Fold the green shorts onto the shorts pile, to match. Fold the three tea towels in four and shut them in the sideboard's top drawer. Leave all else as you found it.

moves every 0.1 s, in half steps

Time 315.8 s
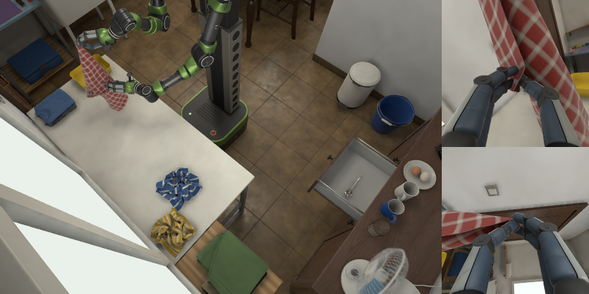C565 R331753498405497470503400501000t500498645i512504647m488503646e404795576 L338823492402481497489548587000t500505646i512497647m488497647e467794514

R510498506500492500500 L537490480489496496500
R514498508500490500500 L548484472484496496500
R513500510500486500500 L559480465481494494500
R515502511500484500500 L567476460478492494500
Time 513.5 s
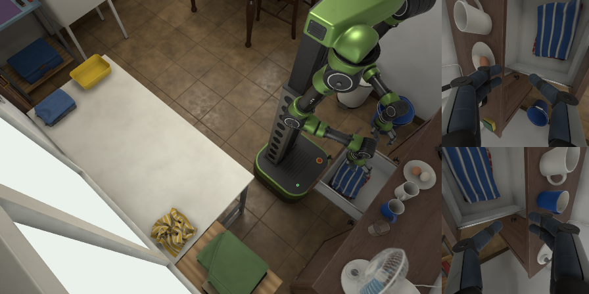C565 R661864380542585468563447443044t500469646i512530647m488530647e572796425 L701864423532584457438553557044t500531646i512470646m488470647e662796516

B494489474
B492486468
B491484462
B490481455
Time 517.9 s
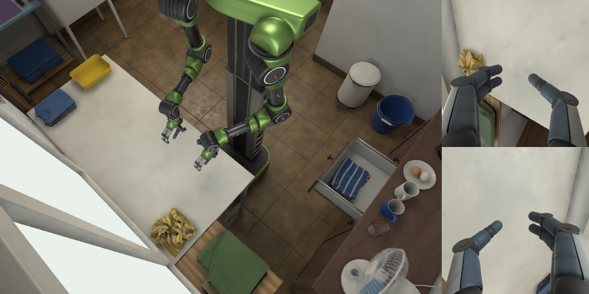C565 R417864431469585457443447437044t500469646i512530647m488530647e462796522 L461864391458585467557553563044t500531646i512470646m488470647e555796434

B512500498
hold
hold
hold
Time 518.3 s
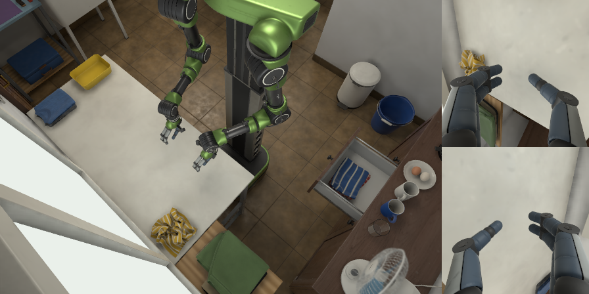C565 R417864431468585457443447437044t500469646i512530647m488530647e461795521 L461864391458584467557553563044t500531646i512470646m488470647e553796431

hold
hold
hold
hold
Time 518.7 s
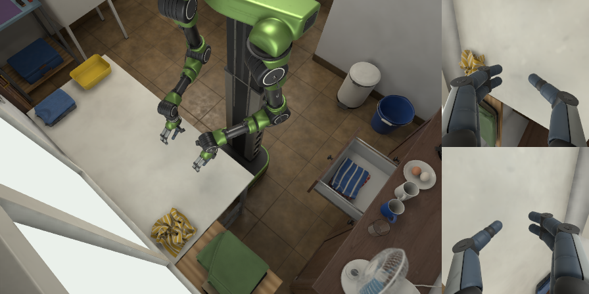C565 R416864430469585457443447437044t500469646i512530647m488530647e461796520 L460864391458584467557553563044t500531646i512470646m488470647e552796431

hold
hold
L505498491499502502500
L504500477497504501500t500499500m500501500
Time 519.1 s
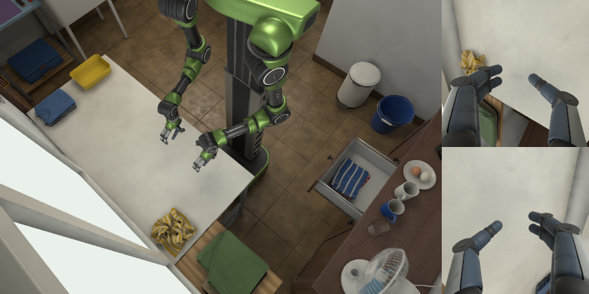C565 R416864430469585457443447437044t500469646i512530647m488530647e460796520 L460864390457584467557553563044t500531646i512470646m488470647e552796431

L506500457496506502500i500501500
L505500443496510502500i500500501
L507500428494512503500t500496499i500503499m500503499
L509500420494512503500t500498500i500502500m500502500
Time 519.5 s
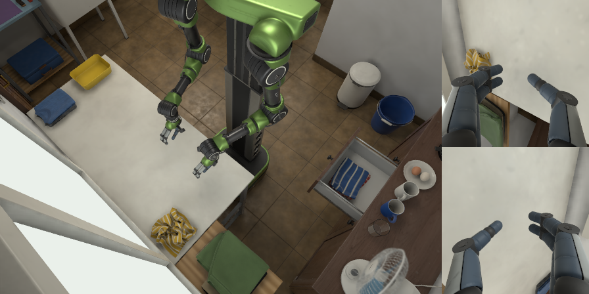C565 R416864430469585457443447437044t500469646i512530647m488530647e461796520 L461864380454583467559556558040t500529645i512472646m488472646e549796433

L511500416494512503500t500496499i500503499m500503499
L510498414494514503500t500499500i500502500m500502500
L510498414491514504500t500497500i500502500m500502500
L510500414491514504500t500499501
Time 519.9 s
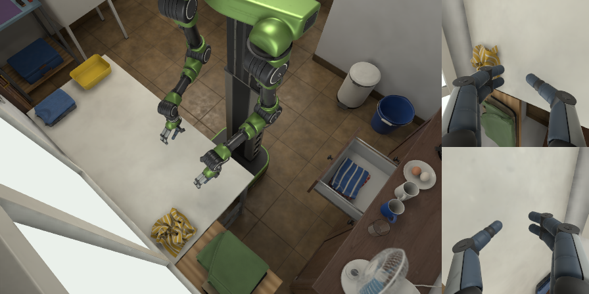C565 R416864430469585457443447437044t500469646i512530647m488530647e461796520 L462864366450580468562559551035t500526645i512474646m488474646e543797433

L510500414491514504500t500497500i500502500m500502500
L510500414494514503500t500499500
L510498414494514503500t500497499i500502500m500502500
L510498414494512503500t500499500
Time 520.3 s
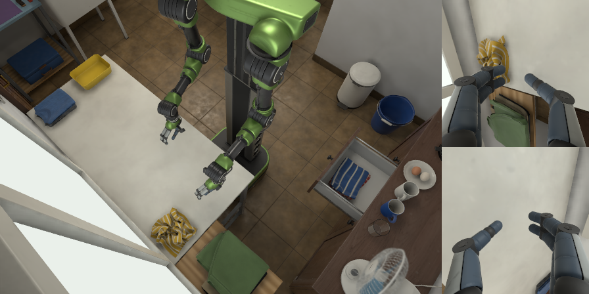C565 R416864430469585457443447437044t500469646i512530647m488530647e461796520 L464864351445578470565563543031t500524645i512476646m488476646e536798429

L510498414492512502500t500497500
L512500415492512502500t500500501i500502501m500501501
L512500419494512503500t500498500i500502500m500502500
L510500427494512503500t500501500
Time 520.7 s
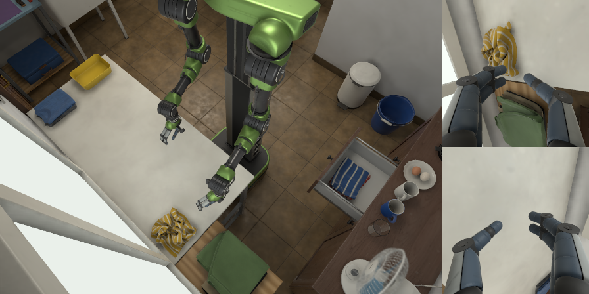C565 R416864430469585457443447437044t500469646i512530647m488530647e461796520 L465864337441576471567565536028t500522645i512478646m488477647e530799421

L509498440494510503500i500501500m500501500
L507498456t500501500
L505498475497504501500
hold
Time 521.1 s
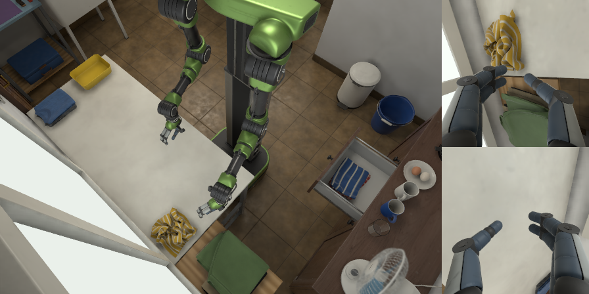C565 R416864430469585457443447437044t500469646i512530647m488530647e461796520 L466864329439574472567567532028t500523645i512478647m488478647e527799416

L501498498
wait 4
L499498502
hold
hold
L501498503
hold
hold
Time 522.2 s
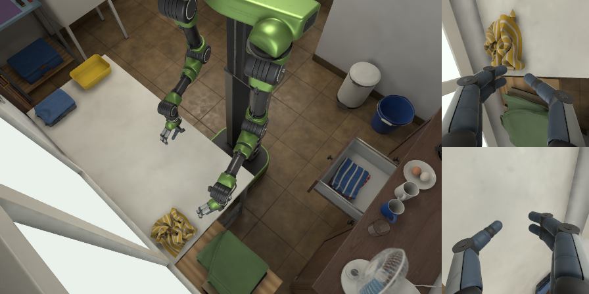C565 R416864430469585457443447437044t500469646i512530647m488530647e461796520 L466864329439574472567567531028t500523645i512478647m488478647e527799415

R504504489498500496500i500499500m500499500
R510510474494500490500t500501500
R517518454489498482500t500505499i500496499m500497499
R521522439486498476500t500503500i500497500m500497500
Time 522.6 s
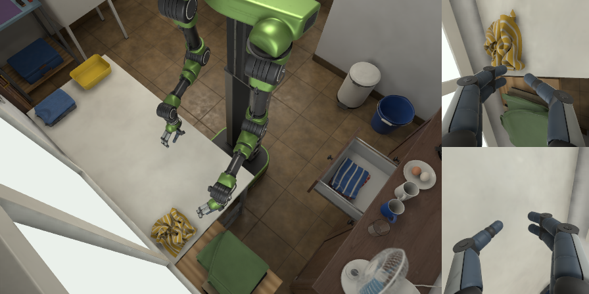C565 R418866425474585454440449438039t500472645i512528647m488528646e459796517 L466864329439574472567567531028t500523645i512478647m488478647e527799415

R524524422485498470500t500504499i500496499m500497500
R526520411482500467500t500501500i500498500
R524514406480502466500t500503500i500498500
R523508405479502465500t500506499i500496499m500496499
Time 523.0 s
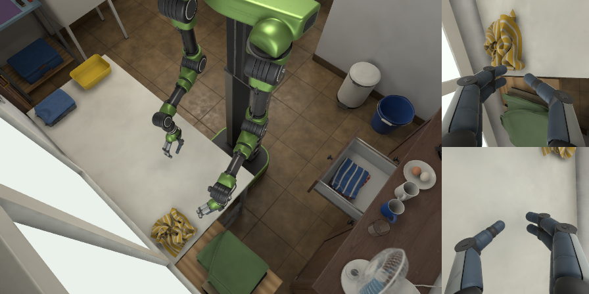C565 R422870410490583446431455443034t500474645i512525646m488526646e455798507 L466864329439574472567567531028t500523645i512478647m488478647e527799415

R520502405479502465500t500501500i500499500m500499500
R516496403479504465500t500505499i500495499m500495499
R512488403479504465500t500500501i500500501m500500501
R509482404478506466500t500505499i500497500m500497500
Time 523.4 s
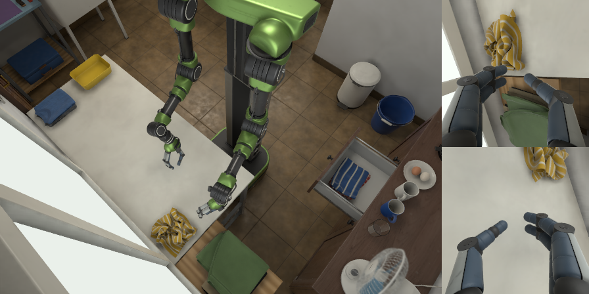C565 R425869393505577436422463450028t500478645i512522646m488523646e449799496 L466864329439574472567567531028t500523645i512478647m488478647e527799416

R504474405476508465500t500499501i500499501m500499501
R498468407478508466500t500503499i500497499m500497499
R494462406478510466500t500499501i500499500m500498500
R488458408478510466500t500503499i500497499m500497499
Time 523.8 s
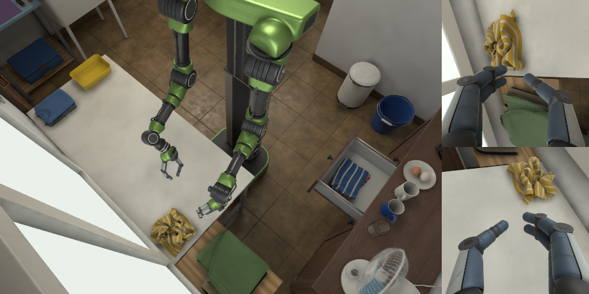C565 R425864377515566427413474458024t500479645i512520646m488521646e442798484 L466864329439574472567567531028t500523645i512478647m488478647e527799416

R486452409477512468500t500501501i500498501m500498501
R481448413477514468500t500504499i500498500m500498500
R478448418480514470500t500510497i500492498m500492498
R476450429481514473500t500501500i500499500m500499500
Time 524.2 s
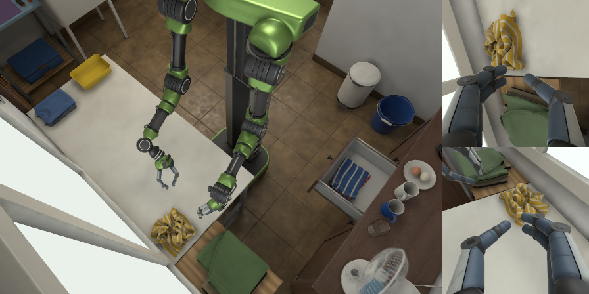C565 R422855361520553418406486468013t500486643i512516645m488516645e436795474 L466864329439574472567567531028t500523645i512478647m488478647e527799416

R477456443484512479500t500503499i500496499m500497499
R482466460488508484500t500496502i500502501m500501501
R489478475
R494488490496502495500i500502501m500501501
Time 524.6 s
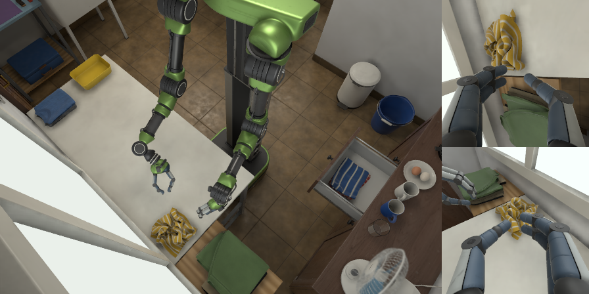C565 R419850354521546414404492473016t500483645i512516646m488517646e432792468 L466864329439574472567567531028t500523645i512478647m488478647e527799416

Rt500498501
hold
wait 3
R502500501
R502504501
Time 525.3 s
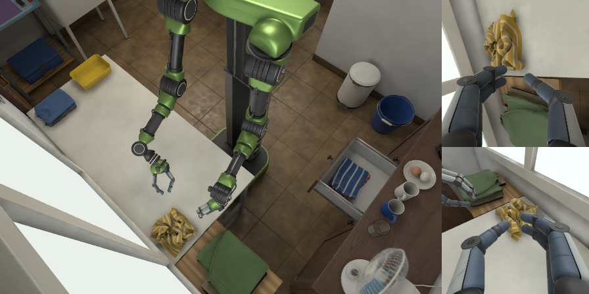C565 R419850354521546414404493473018t500482646i512517646m488517646e432792467 L466864329439574472567567531028t500523645i512478647m488478647e527799416

R501510503e499512497 Le500512500
R501518503e498520499 L501496503e500522500
R501526503e500530500 Le501530503
R501530503e498534499 Le502534501
